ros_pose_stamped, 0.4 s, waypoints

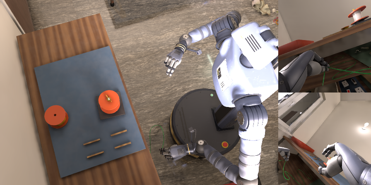R 328 -144 894, 52 67 -53, 33 42 85, 43, tips 15 18 124, 24 76 125, 6 75 125, -10 40 66, -21 39 59. L 424 237 687, 68 -17 -72, -73 -26 -63, 0, tips 16 -44 125, 24 -51 126, 7 -48 126, -10 -43 56, -22 -42 51. Base. Camera 620 506 2355, -7 -36 -93, -99 15 1
right_pose: {position: {x: 0.3277, y: -0.1444, z: 0.8941}, orientation: {x: 0.286, y: 0.827, z: 0.458, w: 0.157}}
right_gripper: {position: 0.0426}
right_thumb: {thumb_x: 0.0151, thumb_y: 0.0180, thumb_z: 0.1242}
right_index: {index_x: 0.0237, index_y: 0.0758, index_z: 0.1254}
right_middle: {middle_x: 0.0063, middle_y: 0.0755, middle_z: 0.1251}
right_ring: {ring_x: -0.0100, ring_y: 0.0401, ring_z: 0.0658}
right_little: {little_x: -0.0215, little_y: 0.0393, little_z: 0.0592}
left_pose: {position: {x: 0.4241, y: 0.2373, z: 0.6874}, orientation: {x: -0.718, y: 0.586, z: -0.342, w: 0.158}}
left_gripper: {position: 0.0000}
left_thumb: {thumb_x: 0.0158, thumb_y: -0.0442, thumb_z: 0.1254}
left_index: {index_x: 0.0237, index_y: -0.0512, index_z: 0.1260}
left_middle: {middle_x: 0.0067, middle_y: -0.0479, middle_z: 0.1261}
left_ring: {ring_x: -0.0101, ring_y: -0.0432, ring_z: 0.0560}
left_little: {little_x: -0.0219, little_y: -0.0419, little_z: 0.0510}
base: {forward: 0.0000, left: 0.0000, turn_left: 0.000}

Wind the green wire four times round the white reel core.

right_pose: {position: {x: 0.3277, y: -0.1443, z: 0.9320}, orientation: {x: 0.286, y: 0.827, z: 0.458, w: 0.157}}
right_gripper: {position: 0.0431}
right_thumb: {thumb_x: 0.0151, thumb_y: 0.0172, thumb_z: 0.1244}
right_index: {index_x: 0.0239, index_y: 0.0763, index_z: 0.1256}
right_middle: {middle_x: 0.0063, middle_y: 0.0754, middle_z: 0.1251}
right_ring: {ring_x: -0.0100, ring_y: 0.0401, ring_z: 0.0656}
right_little: {little_x: -0.0212, little_y: 0.0393, little_z: 0.0593}
left_pose: {position: {x: 0.4237, y: 0.2368, z: 0.7254}, orientation: {x: -0.718, y: 0.586, z: -0.342, w: 0.158}}
left_thumb: {thumb_x: 0.0178, thumb_y: -0.0692, thumb_z: 0.1153}
left_index: {index_x: 0.0201, index_y: -0.0379, index_z: 0.1206}
left_middle: {middle_x: 0.0043, middle_y: -0.0360, middle_z: 0.1191}
left_ring: {ring_x: -0.0102, ring_y: -0.0435, ring_z: 0.0558}
left_little: {little_x: -0.0212, little_y: -0.0412, little_z: 0.0512}
